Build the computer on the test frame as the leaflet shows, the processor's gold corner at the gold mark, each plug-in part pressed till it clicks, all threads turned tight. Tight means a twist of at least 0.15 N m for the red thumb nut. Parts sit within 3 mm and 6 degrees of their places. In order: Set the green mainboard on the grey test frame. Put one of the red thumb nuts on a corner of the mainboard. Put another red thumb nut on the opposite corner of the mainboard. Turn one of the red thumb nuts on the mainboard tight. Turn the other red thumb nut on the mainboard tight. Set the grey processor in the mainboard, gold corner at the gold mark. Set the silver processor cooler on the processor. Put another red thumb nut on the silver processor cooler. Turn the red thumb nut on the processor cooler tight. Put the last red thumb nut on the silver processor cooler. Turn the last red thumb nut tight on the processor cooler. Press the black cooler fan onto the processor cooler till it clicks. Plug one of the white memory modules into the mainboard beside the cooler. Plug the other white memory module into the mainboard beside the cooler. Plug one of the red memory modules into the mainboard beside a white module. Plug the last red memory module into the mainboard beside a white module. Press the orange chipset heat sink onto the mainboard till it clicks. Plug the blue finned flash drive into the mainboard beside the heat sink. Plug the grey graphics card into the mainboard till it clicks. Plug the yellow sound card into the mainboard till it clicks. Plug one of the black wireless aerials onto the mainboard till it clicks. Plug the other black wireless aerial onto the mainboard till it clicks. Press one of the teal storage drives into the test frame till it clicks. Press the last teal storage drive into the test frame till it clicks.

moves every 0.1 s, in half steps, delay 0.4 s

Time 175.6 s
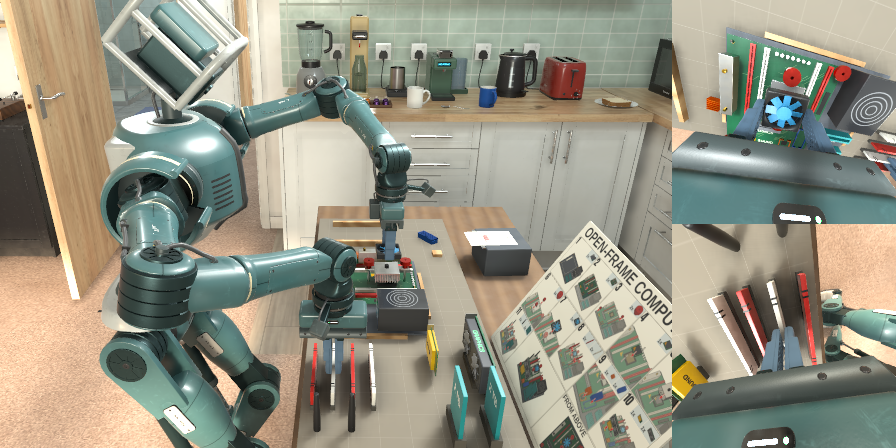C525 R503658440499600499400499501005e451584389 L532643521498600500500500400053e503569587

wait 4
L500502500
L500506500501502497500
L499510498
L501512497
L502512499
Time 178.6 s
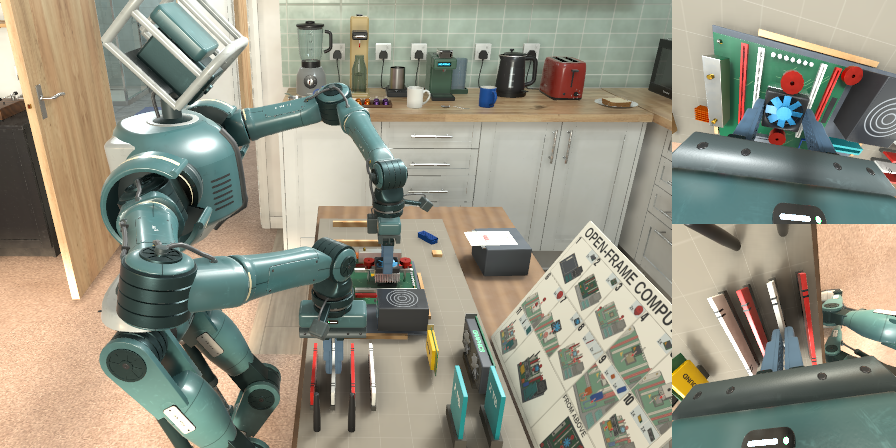C525 R503658441500600499400500500005e451584389 L532650521500600500499500400053e504573586

L500500500500500500500
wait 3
L500500500500500500510
L500500500500500500509
hold
hold
R502492499 L499490503501500502500
R501468502500496500500 L495466507
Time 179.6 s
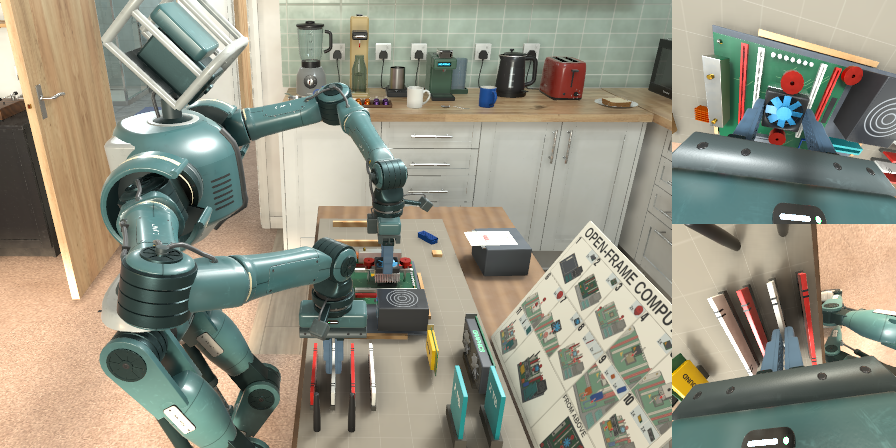C525 R503658441500600499400500500005e451584389 L532650521500600500499500400054e504573586

R508444519500486500500 L482448526
R519430551500468500500 L458446557
R532434580500452500500 L441452584
R540454599500440500500e592454557 L432464596
R543474609500434500500e596458568 L428470598
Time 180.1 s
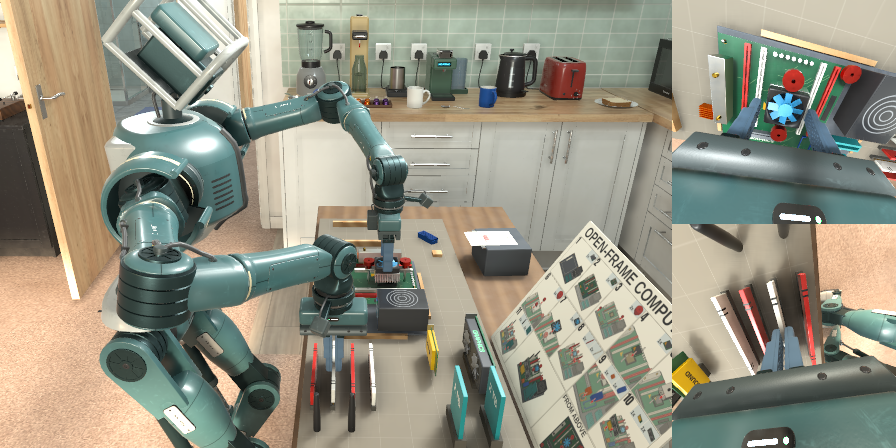C525 R503655440500600499400500499005e451583389 L532647521500600500499500400062e503571587

R543486609502432499500e592472577 L430474597
R543490609502428499500e583480580 L429474600
R542490607501428497500 L429474600
R540490603501430497500 L429476600
R540492599502434499500 L429476600
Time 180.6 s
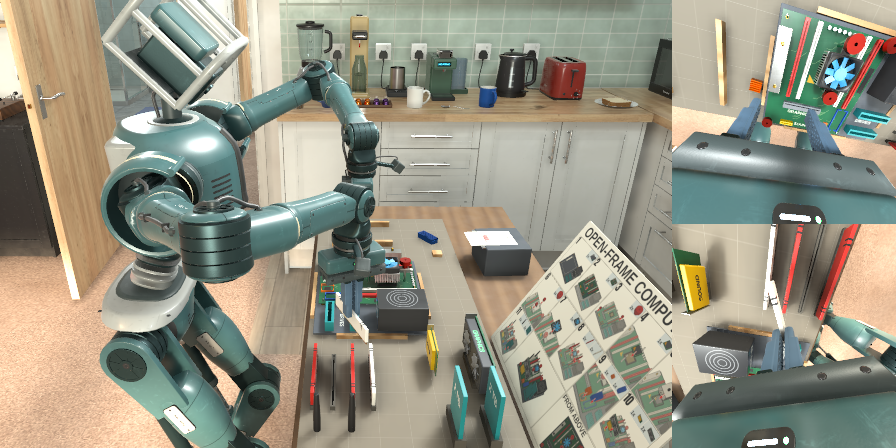C525 R512641462500600498411499454005e471573401 L517634543501600500499500400062e493562612

R537500594500442500500 L432482596
R533512582499452498500 L438494586
R528526569502460499500 L449508569
R522538549502470499500 L468520542
R515544533500478500500 L485522519501500502500
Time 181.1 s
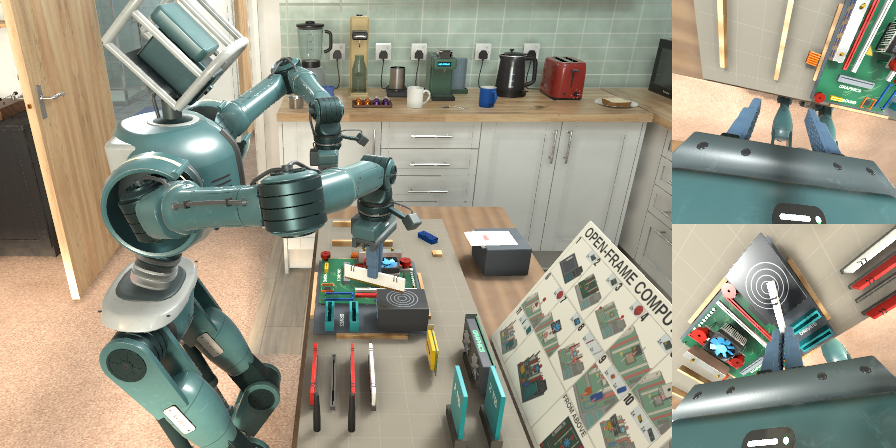C525 R524638491500600500460500408005e491570425 L498627571501600500499500400062e468566640

R509542516500484500500 L497514506
R504534507501488497500
R501524502 L500500500
R500514500500498500500
R500506500
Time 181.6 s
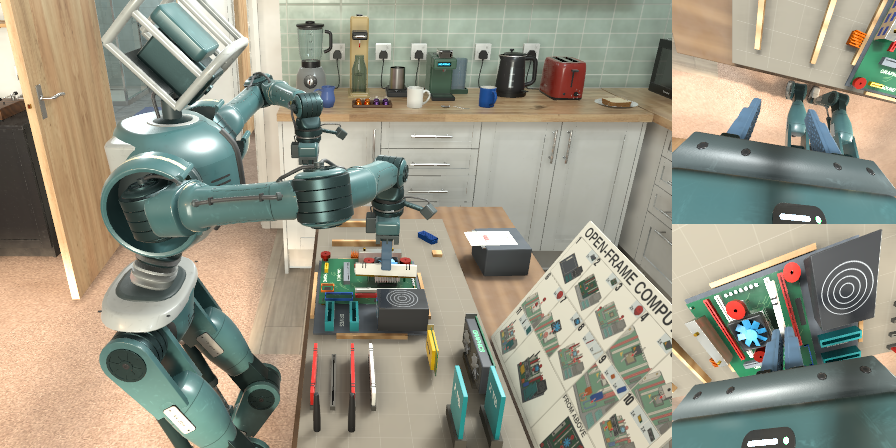C525 R531646508500600500494500400005e500576441 L486629586500600500499500400062e449578651

hold
hold
hold
hold
hold
